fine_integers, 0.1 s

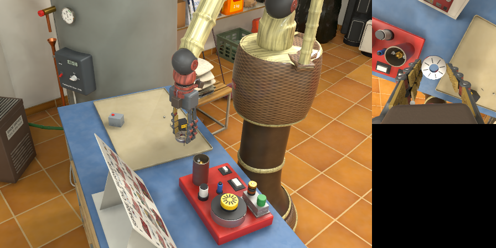R 510 438 203, 0 -1 -100, 66 -75 1, 56. Base. Camera 685 1513 997, -14 -81 -57, -99 15 2
50980,43817,20273,29307,11101,-29,5566,0,0,0

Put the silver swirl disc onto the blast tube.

48259,48617,20670,29378,11124,-49,4558,5,0,0
